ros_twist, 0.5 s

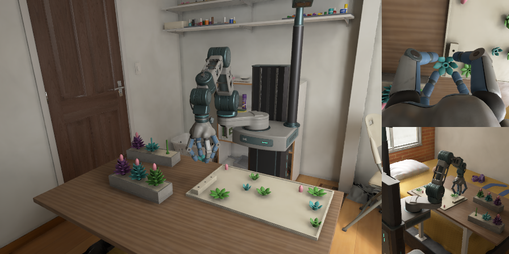R 542 -47 129, -1 1 -100, 62 79 0, 52, tips 0 -35 157, 36 0 157, 0 36 157, -34 0 157. Base. Camera 1450 539 601, -78 -55 -30, -57 82 -4

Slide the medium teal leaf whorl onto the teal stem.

twist: {linear: {x: -0.045, y: -0.225, z: 0.029}, angular: {x: 0.01, y: -0.01, z: -0.10}}
gripper: {position: 0.050}
thumb: {thumb_x: 0.000, thumb_y: 0.000, thumb_z: 0.000}
index: {index_x: 0.000, index_y: 0.000, index_z: 0.000}
middle: {middle_x: 0.002, middle_y: 0.001, middle_z: 0.000}
ring: {ring_x: -0.002, ring_y: 0.000, ring_z: 0.000}
cmd_vel: {linear: {x: 0.000, y: 0.000}, angular: {z: 0.000}}
